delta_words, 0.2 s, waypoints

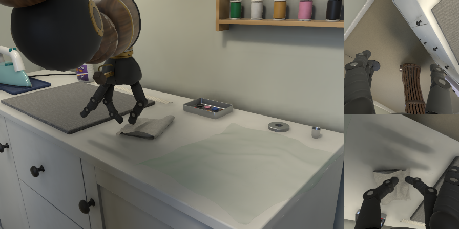R -121 268 731, 0 100 0, -94 0 33, 14, tips 0 -16 145, 23 100 132, 0 15 146, -23 102 129. L -695 84 863, 0 100 0, 100 0 3, 126, tips 0 76 145, 23 -74 147, 0 -74 147, -23 -74 147. Camera 314, -1 34 94, 100 4 0

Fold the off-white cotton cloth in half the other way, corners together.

R up 6 away 1 tipaway 0t500499500i500503498m500500500r500500500 L down 1 away 1 tipaway 0
